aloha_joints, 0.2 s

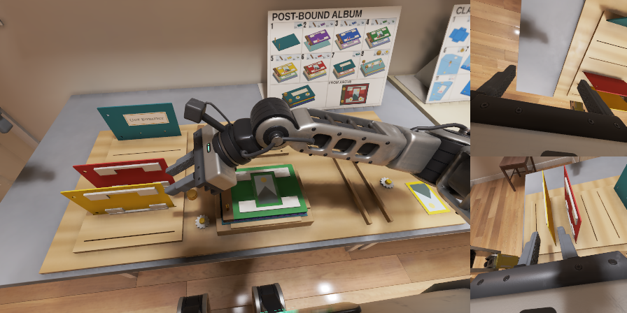R joints 55 33 -72 122 -105 48 -14, 325 81 143, -1 82 -57, 100 3 2, 32. L joints 106 72 -97 89 -85 99 16, 434 435 215, 0 0 -100, -1 -100 0, 110. Torso joints 398. Base. Head -7 52. Camera 115 -9 465, 61 -8 -79, -12 -99 0
[1.846, 1.260, -1.687, 1.556, -1.485, 1.720, 0.284, 1.00, 0.968, 0.576, -1.265, 2.125, -1.840, 0.830, -0.243, 0.29, 0.398, 0.000, 0.000, 0.000, -0.123, 0.905]

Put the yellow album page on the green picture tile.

[1.846, 1.260, -1.687, 1.556, -1.486, 1.720, 0.284, 1.00, 0.947, 0.572, -1.261, 2.132, -1.880, 0.806, -0.197, 0.29, 0.398, 0.000, 0.000, 0.000, -0.123, 0.904]
